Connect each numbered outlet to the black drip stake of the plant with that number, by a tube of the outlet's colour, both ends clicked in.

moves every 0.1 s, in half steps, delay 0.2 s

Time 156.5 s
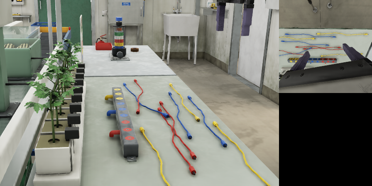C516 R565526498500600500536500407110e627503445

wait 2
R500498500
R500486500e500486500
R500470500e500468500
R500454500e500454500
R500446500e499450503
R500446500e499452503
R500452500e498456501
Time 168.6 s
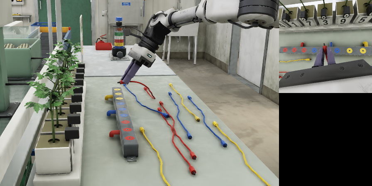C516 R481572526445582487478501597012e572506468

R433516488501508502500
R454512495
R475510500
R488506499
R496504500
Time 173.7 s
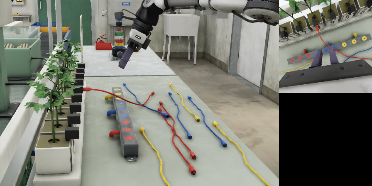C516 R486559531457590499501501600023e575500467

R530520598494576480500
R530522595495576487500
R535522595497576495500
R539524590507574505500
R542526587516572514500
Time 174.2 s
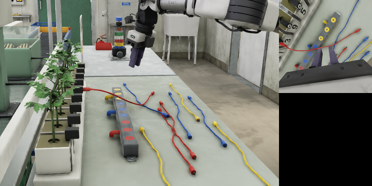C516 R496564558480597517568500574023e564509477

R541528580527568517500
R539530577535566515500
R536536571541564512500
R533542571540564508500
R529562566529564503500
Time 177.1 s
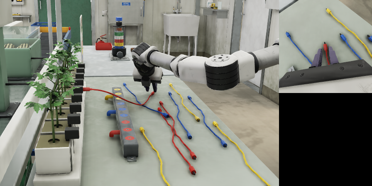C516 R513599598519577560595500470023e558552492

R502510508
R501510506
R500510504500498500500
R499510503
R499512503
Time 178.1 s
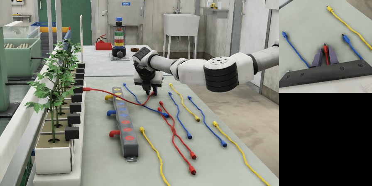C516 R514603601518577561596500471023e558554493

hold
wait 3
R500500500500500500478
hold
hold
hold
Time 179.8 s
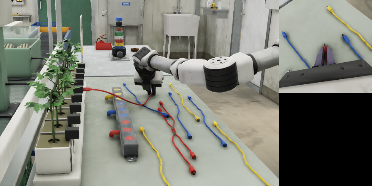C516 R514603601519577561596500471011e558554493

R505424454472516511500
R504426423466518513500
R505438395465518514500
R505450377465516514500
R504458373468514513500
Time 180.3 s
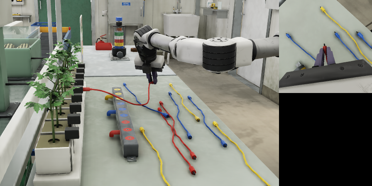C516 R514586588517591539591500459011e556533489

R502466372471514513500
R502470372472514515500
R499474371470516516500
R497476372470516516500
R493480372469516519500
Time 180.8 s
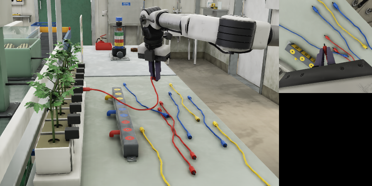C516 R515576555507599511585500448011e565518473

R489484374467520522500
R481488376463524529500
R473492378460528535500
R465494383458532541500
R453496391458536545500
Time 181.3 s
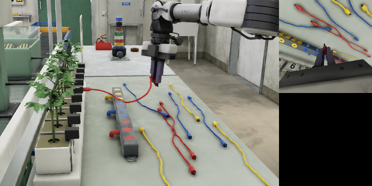C516 R511571522485597483574500433011e578507460

R433506409459538551500
R418518431462536552500
R424536455473526542500
R439548471485516526500
R463548486494508514500e488546495
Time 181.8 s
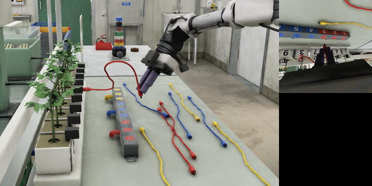C516 R498572500443574464552499415011e587504454

R483540493
R495526498
R498514501
hold
R500502500
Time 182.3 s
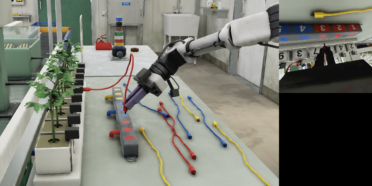C516 R489582496431563464545499411010e585512452

hold
hold
hold
R501508502
R503518501501498497500
R503522501
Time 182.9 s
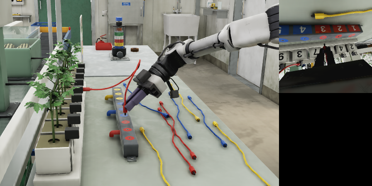C516 R489583496431564464545499411010e585513452

R500520500
R500516500
R500514500
R500512500
R500512500
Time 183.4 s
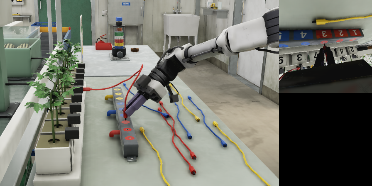C516 R489588496433565464546499411010e583516453

hold
hold
hold
hold
R500512500
R500516500
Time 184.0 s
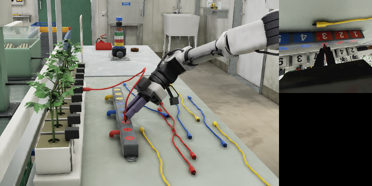C516 R489589496432564464546499411011e583517453

R500516500
hold
hold
R500518500
R500522500
R500530500
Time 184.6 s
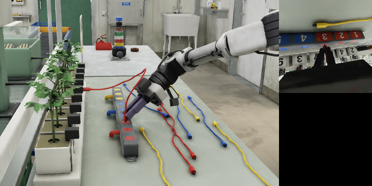C516 R489590496432563464546499411011e583517453

R500538500
R500540500
R500544500
hold
R500532500
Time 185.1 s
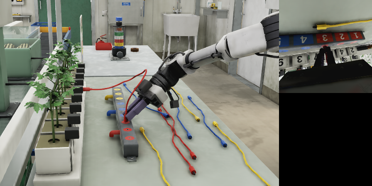C516 R489591496430561463546499411011e582519453

R500518500
R501502502
R501500502
hold
hold
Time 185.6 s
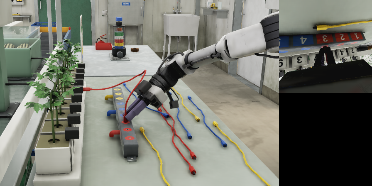C516 R489591496432563464546499411011e582518453

R501498502500502500514
hold
R501498502500500500500
hold
R500500500
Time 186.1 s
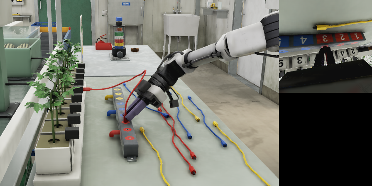C516 R489591496432564464546499411011e583517453

hold
R505496502
R519484510
R537466519
R553450526502500499500
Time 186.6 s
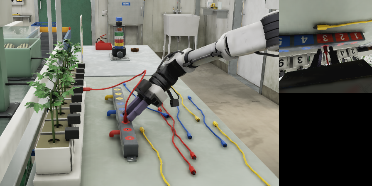C516 R490590496432564464546499411025e583517453

R559430530508496489500
R563412532516490471500e523440501
R563412532527482454497e520446503
R563430532537478442500e511468503
R562458523542472439500e501496502
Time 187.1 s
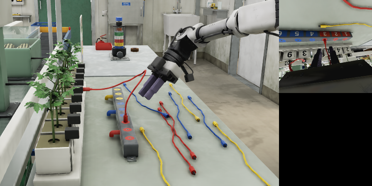C516 R506571504447579468552500415025e589504452

R563486512546466441500
R563506498549460447500
R560514486551458450500
R559518480553456456500
R557522476554452462500
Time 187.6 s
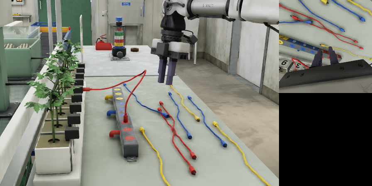C516 R521567506494600493573500432022e590506450

R554526473554448469500
R551530473553446476500
R541542476549442485500
R525558480536434492500
R497578486521436498500
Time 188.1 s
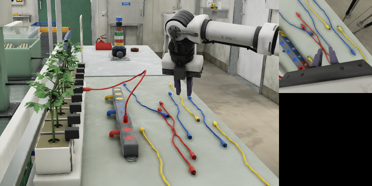C516 R536575499511587548597500477022e612530435

R460594489509446500500
R425588490502464499500
R395564486
R390538484498496501500
R400520488
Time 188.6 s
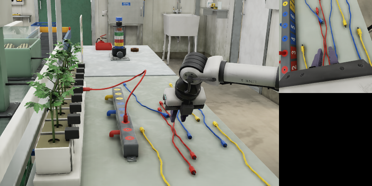C516 R523595496492582557599499516022e615543436

R422508490
R444500494
R464498497
R481498499
R492500498
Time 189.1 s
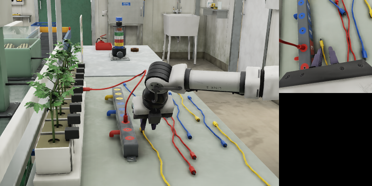C516 R505598494491582557599499517022e599544442

hold
hold
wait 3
R497500506500498500500
R496502514
R494504523500496500500
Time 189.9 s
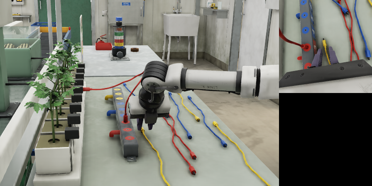C516 R504598494491582556599499517022e598544443

R495510528
R494516526500496500500
R494522519
R497520511
R499516503
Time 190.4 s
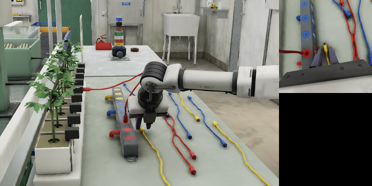C516 R503600499490582556598499519022e596545444

R500508500
hold
R500500500500500500478
hold
hold
hold
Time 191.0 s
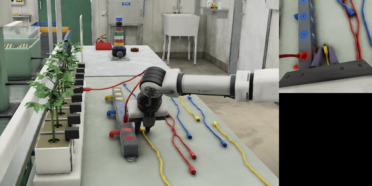C516 R502603501489582556598499520022e596547444

hold
hold
hold
hold
R513486502
R528472505500498500500
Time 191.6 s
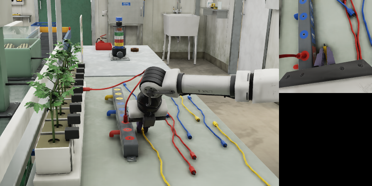C516 R502603501489582556598499520010e596547444

R551462518501494502500
R569458536500488500500
R580450560500478500500
R576440579500468500500
R554432596502458499500
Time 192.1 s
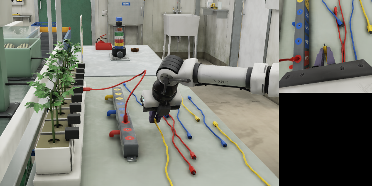C516 R514595506485582555596500527011e604543439

R524430608502450499500
R492438608502444499500
R473448605502440499500e418426542
R455456599502434499500e396480556
R445466593500426500500e376502578
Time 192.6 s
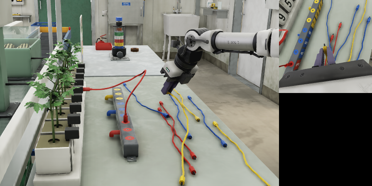C516 R521578531463582543577501564011e606523438

R422476574501422502500
R397482549501422502500
R378490522500430500500
R372496503500440500500
R370504486500452500500
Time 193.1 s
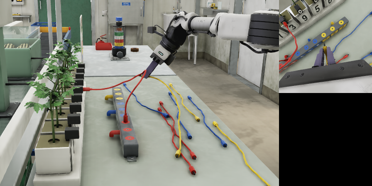C516 R498571550444582509517501599011e572518464

R373514475500462500500
R383520472501476502500
R400524474501488502500
R424522477500494500500
R447516485
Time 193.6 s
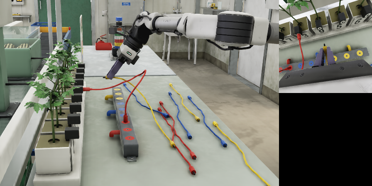C516 R470574547443582493489501599011e561520480

R468510492
R484506495
R493504495
hold
hold
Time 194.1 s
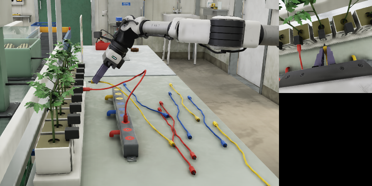C516 R459577545444582492487501599011e557523487

hold
hold
R490500498
R483500498
R483500498
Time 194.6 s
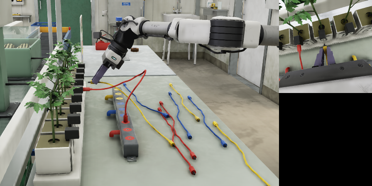C516 R459577544444582492487501599011e557524487

R488500499
R488500499
R487500498
R485500497
R480500497
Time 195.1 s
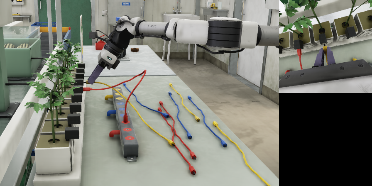C516 R455577544444582492487501599011e556524489

R476500497
R473502496
R470502495
R471502497
hold
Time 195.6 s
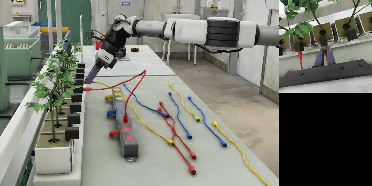C516 R453577544446584491487502599011e555525492

R476502497
R488502499
R500502500
R503502501
hold
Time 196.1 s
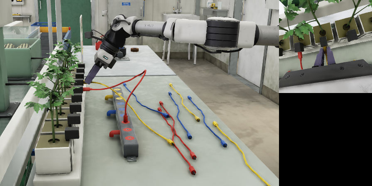C516 R453577543445583491487502599011e555525492

hold
R503500501500500500514
hold
hold
hold
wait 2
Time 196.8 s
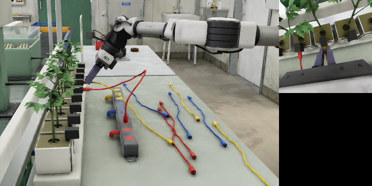C516 R453577543443582492487501599011e556524490

hold
R500500500
R500498500
R510486502
R524468503
R541446505
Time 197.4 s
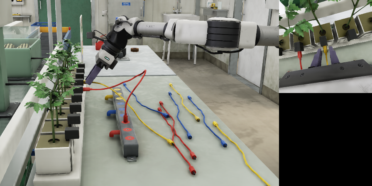C516 R453577544444582492487501599025e556524490

R552428508501500497500
R562410510501500493500
R572402507502500487497
R588422491504506478500
R601454469503514467500
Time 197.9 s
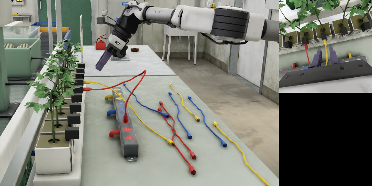C516 R464562545445583492487501599025e559515485

R601480439501526459500
R594492418501536454500
R589498403500542453500
R586500397495544453500
R586502397491544453500
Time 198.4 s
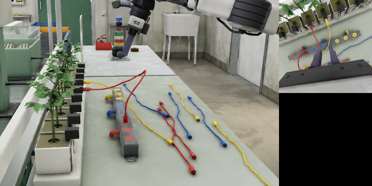C516 R491550532474597501508501600024e571509468

R588502401487542455500e536476469
R589512404485538456500e540460474
R590524406482534458500e541454478
R589538407480530459500
R586550411479528461500e532482479
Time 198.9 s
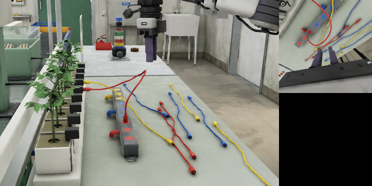C516 R511550509509599495540501591022e579505460

R582564415478526464500e529484482
R579572419478528467500e525494482
R570584428479532473500
R556594440480540479500
R520604462486556487500
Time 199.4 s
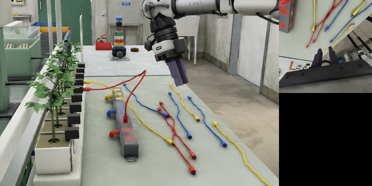C516 R535566485538587469565499576022e588501454

R481602481495564496500
R446580493500546500500
R433552493e457520530
R440526494e460500535
R456510494e475496525
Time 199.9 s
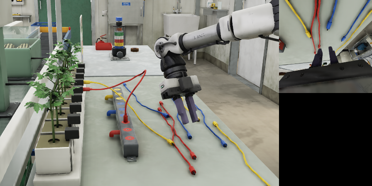C516 R535588477526582448590499544022e585509453

R473502496e487498514
R486500499
hold
hold
hold
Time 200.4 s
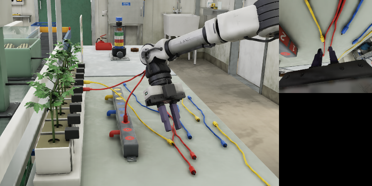C516 R524592476526582448590499543022e578510459

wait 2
R498506501500502500500
R497512504500504500500
R494522506498506501500
R493526508498508501500
R493530508500508500500
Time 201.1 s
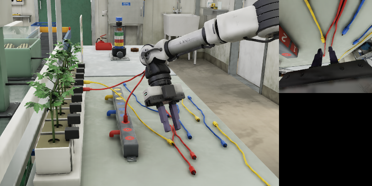C516 R524594477525582448591499541022e578511459

R497528506500506500500
R496522502
R498516501
hold
R498504501
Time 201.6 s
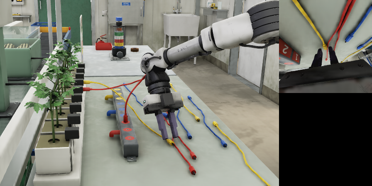C516 R523600478522581446593499537022e576514461

R493500499
R487500498
R483500498
R483500498
R487502498
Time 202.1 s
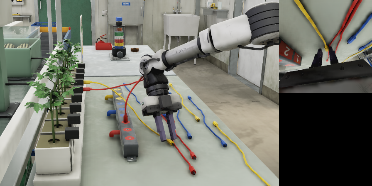C516 R521601478522581446593499537022e575515461

R495506498
R497510499
R500510500
R500506500
hold
